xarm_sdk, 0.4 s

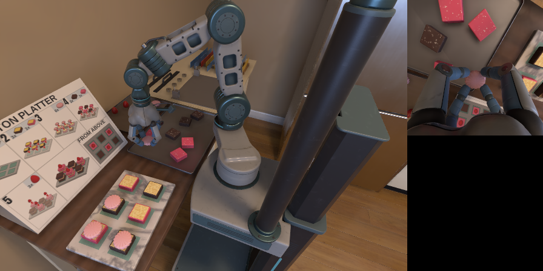R 409 -8 87, 0 -1 -100, 36 93 -1, 40, tips 0 -29 157, 30 0 157, 0 30 157, -30 0 157. Base. Camera 19 500 645, 24 -72 -66, -93 -36 5
arm.set_servo_cartesian([408.7, -7.8, 87.0, -179.6, 0.2, 158.6])
arm.set_gripper_position(209)
arm.move_thumb(0.0, -28.9, 156.8)
arm.move_index(29.6, 0.0, 157.2)
arm.move_middle(0.0, 29.7, 157.5)
arm.move_ring(-30.0, 0.0, 156.8)
base.move(0.0, 0.0, 0.0)

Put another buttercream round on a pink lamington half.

arm.set_servo_cartesian([358.6, 82.0, 88.2, -179.7, -0.3, 163.9])
arm.set_gripper_position(131)
arm.move_thumb(0.0, -24.3, 155.4)
arm.move_index(20.5, 0.0, 154.0)
arm.move_middle(0.0, 20.2, 154.1)
arm.move_ring(-22.1, 0.0, 153.7)
base.move(0.1, 0.0, 0.0)
